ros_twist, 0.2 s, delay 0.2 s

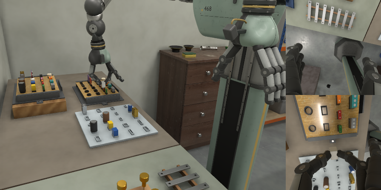R 458 -323 102, -9 1 -100, -98 15 9, 9, tips 0 -13 144, 23 81 144, 0 14 146, -23 84 143. L 399 312 273, 0 1 -100, 0 -100 -1, 126, tips 0 76 145, 23 -74 147, 0 -74 147, -23 -74 147. Base. Camera 860 598 433, -52 -77 -37, -84 55 3

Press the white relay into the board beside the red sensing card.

right_twist: {linear: {x: -0.014, y: -0.217, z: -0.032}, angular: {x: 0.00, y: 0.00, z: 0.00}}
right_gripper: {position: 0.000}
right_thumb: {thumb_x: 0.000, thumb_y: 0.000, thumb_z: 0.000}
right_index: {index_x: 0.000, index_y: -0.010, index_z: 0.004}
right_middle: {middle_x: 0.000, middle_y: 0.000, middle_z: 0.000}
right_ring: {ring_x: 0.000, ring_y: 0.000, ring_z: 0.000}
left_twist: {linear: {x: 0.000, y: -0.002, z: 0.001}, angular: {x: 0.00, y: 0.00, z: 0.00}}
left_gripper: {position: 0.126}
left_thumb: {thumb_x: 0.000, thumb_y: 0.000, thumb_z: 0.000}
left_index: {index_x: 0.000, index_y: 0.000, index_z: 0.000}
left_middle: {middle_x: 0.000, middle_y: 0.000, middle_z: 0.000}
left_ring: {ring_x: 0.000, ring_y: 0.000, ring_z: 0.000}
cmd_vel: {linear: {x: 0.000, y: 0.000}, angular: {z: 0.00}}
